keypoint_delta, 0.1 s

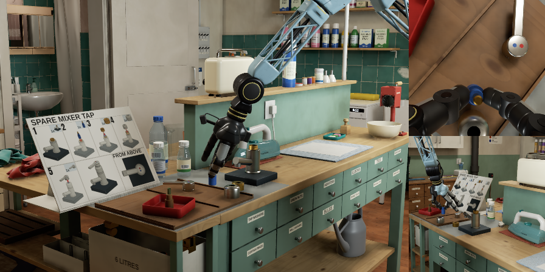R 28 383 1605, -38 92 8, 3 -8 100, 12, tips 0 -20 175, 30 97 175, 0 15 178, -30 101 174. Camera 482, 0 17 99, 100 0 0

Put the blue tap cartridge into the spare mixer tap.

R516465525500499515501501493t500514494i500499501m500479490r500499500
